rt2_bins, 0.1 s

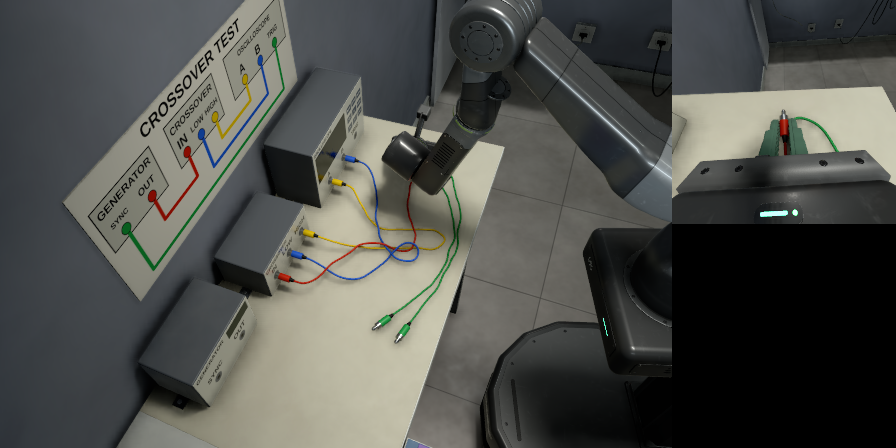R 470 -419 19, -21 -73 -65, -96 27 0, 13. Camera 522 497 938, 12 -59 -80, -99 -8 -9

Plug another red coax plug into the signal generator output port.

0 131 133 136 127 129 134 254
